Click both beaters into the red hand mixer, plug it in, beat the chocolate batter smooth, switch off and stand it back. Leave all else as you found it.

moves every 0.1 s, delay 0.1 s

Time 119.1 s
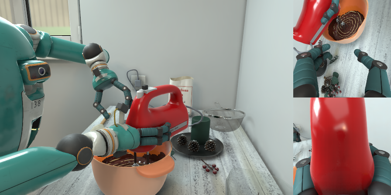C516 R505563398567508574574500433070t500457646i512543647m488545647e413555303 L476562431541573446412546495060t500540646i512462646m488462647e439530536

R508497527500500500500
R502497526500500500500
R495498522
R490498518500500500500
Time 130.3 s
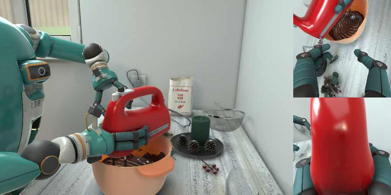C516 R492562389566506574575500433070t500457646i512543647m488545647e400546295 L476562431541573446412546495060t500540646i512462646m488462647e439530536

R525498507
R525497513499501500500
R524498519
R521497523499500500500
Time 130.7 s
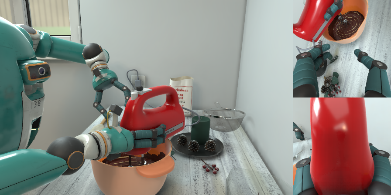C516 R504563396567507574574500433070t500457646i512543647m488545647e410552300 L476562431541573446412546495060t500540646i512462646m488462647e439530536

R515498526
R509498527e513526524
R503498525500501501500e507526523
R499497521e503523521
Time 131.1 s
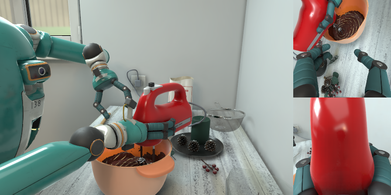C516 R508563406567509574574500433070t500457646i512543647m488545647e416562309 L476562431541573446412546495060t500540646i512462646m488462647e439530536

R497497513500500500500e500514513
R498497505
hold
hold
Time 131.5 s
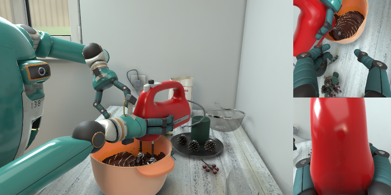C516 R507563409567509574574500433070t500457646i512543647m488545647e417566313 L476562431541573446412546495060t500540646i512462646m488462647e439530536

hold
hold
hold
hold
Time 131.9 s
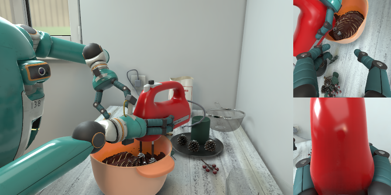C516 R507563409567509574574500433070t500457646i512543647m488545647e417566313 L476562431541573446412546495060t500540646i512462646m488462647e439530536

hold
hold
hold
hold
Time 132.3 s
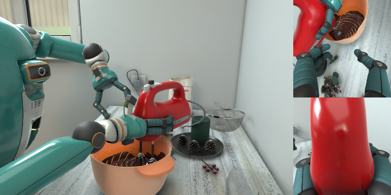C516 R507563409567509574574500433070t500457646i512543647m488545647e417566313 L476562431541573446412546495060t500540646i512462646m488462647e439530536

hold
hold
hold
hold
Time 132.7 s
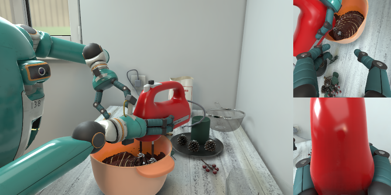C516 R507563409567509574574500433070t500457646i512543647m488545647e417566313 L476562431541573446412546495060t500540646i512462646m488462647e439530536

hold
hold
hold
hold
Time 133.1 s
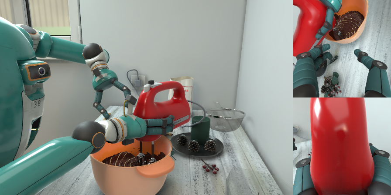C516 R507563409567509574574500433070t500457646i512543647m488545647e417566313 L476562431541573446412546495060t500540646i512462646m488462647e439530536

hold
hold
hold
hold
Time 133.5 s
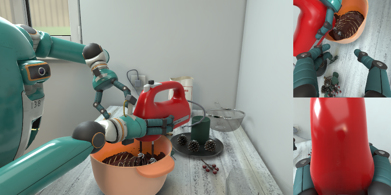C516 R507563409567509574574500433070t500457646i512543647m488545647e417566313 L476562431541573446412546495060t500540646i512462646m488462647e439530536

hold
hold
R494498506
R488498512
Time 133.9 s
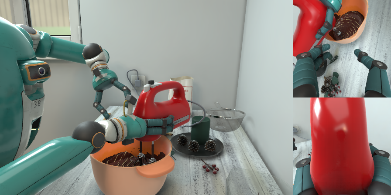C516 R506563411566509574574500433070t500457646i512543647m488545647e416567314 L476562431541573446412546495060t500540646i512462646m488462647e439530536

R484498512
R482498507
R481498502
R479498498501500499500
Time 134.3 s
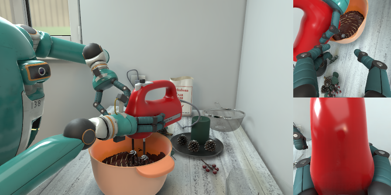C516 R498563413567509574574500433070t500457646i512543647m488545647e410572317 L476562431541573446412546495060t500540646i512462646m488462647e439530536

R479498495
R480498492
R481498488e478496490
R482498485501499499500e477492488
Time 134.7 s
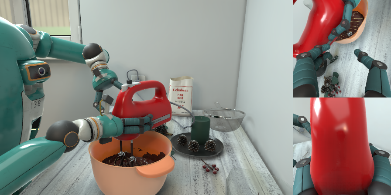C516 R489563409567508574574500433070t500457646i512543647m488545647e400572314 L476562431541573446412546495060t500540646i512462646m488462647e439530536

R485498483e481486483
R487497482501500499500e485481480
R490499481501500499500
R493498480
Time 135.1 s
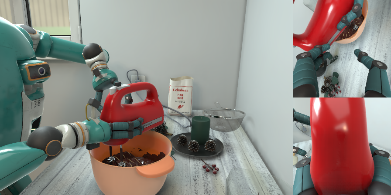C516 R485562402567507574574500433070t500457646i512543647m488545647e393564306 L476562431541573446412546495060t500540646i512462646m488462647e439530536

R497498480501500499500
R500497480
R505497482
R509498484
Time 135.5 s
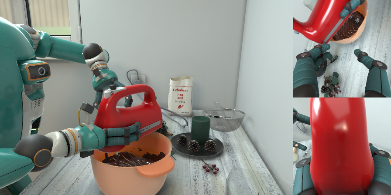C516 R485562393567507574574500433070t500457646i512543647m488545647e393553298 L476562431541573446412546495060t500540646i512462646m488462647e439530536

R514498487
R518498491
R522497497
R525497502
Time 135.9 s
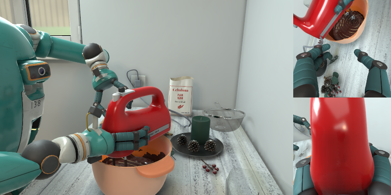C516 R494562389567506574575500433070t500457646i512543647m488545647e400546295 L476562431541573446412546495060t500540646i512462646m488462647e439530536

R526497509500500500500
R526498516499500501500
R523498522
R519498525
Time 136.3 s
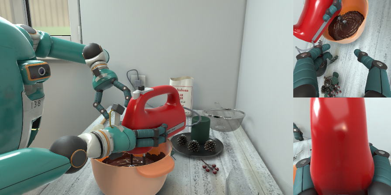C516 R504563395566508575575500434070t500457646i512543647m488545647e412551300 L476562431541573446412546495060t500540646i512462646m488462647e439530536

R513497527499501500500
R507497528
R500497525
R495498522
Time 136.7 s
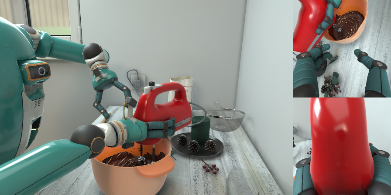C516 R508563407567509574574500433070t500457646i512543647m488545647e416565312 L476562431541573446412546495060t500540646i512462646m488462647e439530536

R489498517
R485498513
R482498508
R481498504
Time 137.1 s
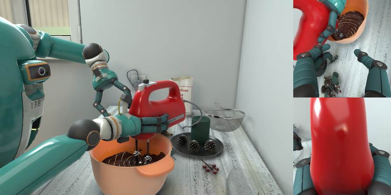C516 R501563413567509574574500433070t500457646i512543647m488545647e412572318 L476562431541573446412546495060t500540646i512462646m488462647e439530536

R480498500
R479498496
R479498492501499499500
R480498489
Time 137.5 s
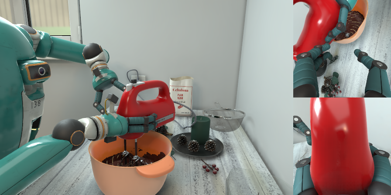C516 R493563411567509574574500433070t500457646i512543647m488545647e403572316 L476562431541573446412546495060t500540646i512462646m488462647e439530536

R482497487502500499500
R484498485
R487498483
R489498481
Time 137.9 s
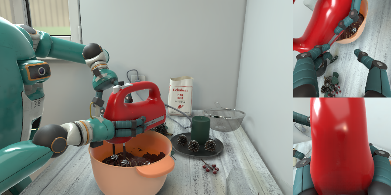C516 R486562404567507574574500433070t500457646i512543647m488545647e395567309 L476562431541573446412546495060t500540646i512462646m488462647e439530536

R492498480501500499500
R495498480
R499497480
R503498481501500499500
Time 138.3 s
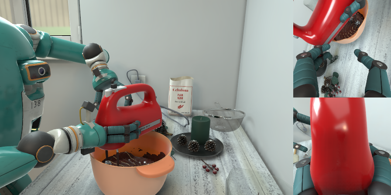C516 R484562396567507574574500433070t500457646i512543647m488545647e392557300 L476562431541573446412546495060t500540646i512462646m488462647e439530536

R508498483
R512498486
R516497490
R520497494
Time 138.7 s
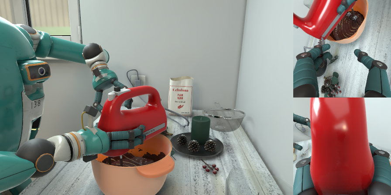C516 R490562389567506574574500433070t500457646i512543647m488545647e397548295 L476562431541573446412546495060t500540646i512462646m488462647e439530536

R524497500
R526498506499500500500
R526498513
R525498519
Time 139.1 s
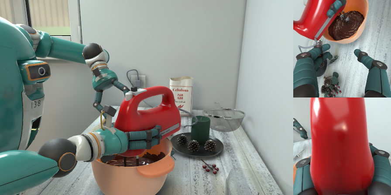C516 R501562393566507574575500433070t500457646i512543647m488545647e408548297 L476562431541573446412546495060t500540646i512462646m488462647e439530536

R521498525500500500500
R516498527499500501500
R509497527e513527524
R503498527e508527524
